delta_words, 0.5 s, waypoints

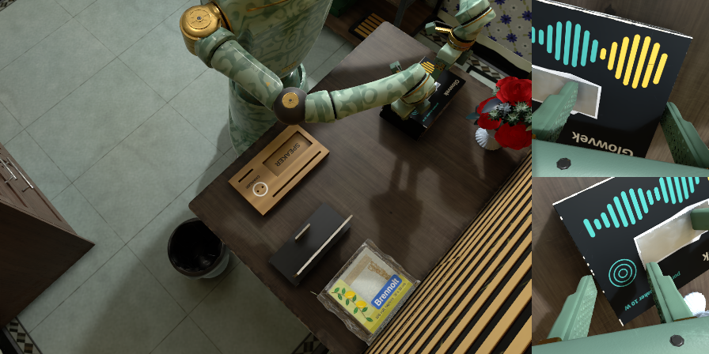R 356 998 597, 29 93 23, 73 -37 57, 50. L 451 1013 716, -13 98 -15, 67 19 72, 80. Base. Camera 1857, -6 93 37, 100 6 0

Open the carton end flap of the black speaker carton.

R right 3 away 2 tipaway 0 L left 1 down 4 near 1 tipaway 1 close 1 B500500500
